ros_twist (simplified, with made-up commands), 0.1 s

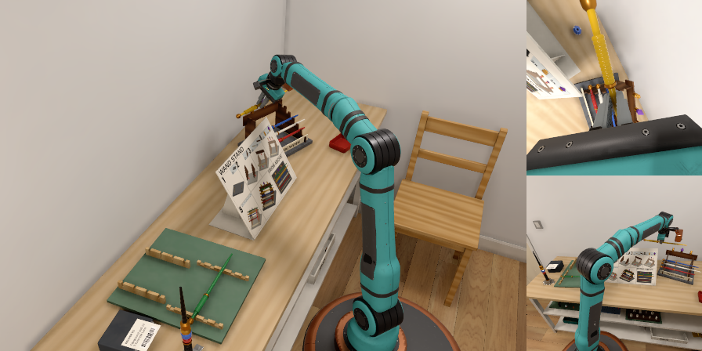R 740 -439 1067, 47 -12 -88, 85 -23 48, 9. Camera -17 1121 2004, 34 -72 -60, -90 -44 2

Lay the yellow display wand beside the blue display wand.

twist: {linear: {x: 0.014, y: -0.214, z: -0.114}, angular: {x: -0.02, y: -0.03, z: -0.07}}
gripper: {position: 0.000}
